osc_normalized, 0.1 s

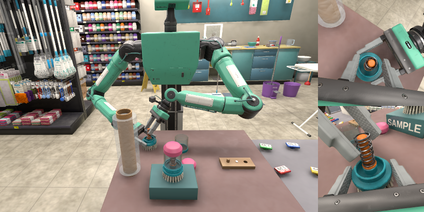R 410 -104 36, 42 86 -29, 89 -45 -1, 75. L 410 -102 100, 30 -55 -78, -88 -48 0, 45. Camera 1229 32 573, -92 -9 -38, -9 100 -3

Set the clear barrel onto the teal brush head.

[0.000, 0.000, 0.000, 0.000, 0.000, 0.000, -0.27, -0.012, 0.017, 0.045, 0.027, 0.042, 0.028, 0.17]
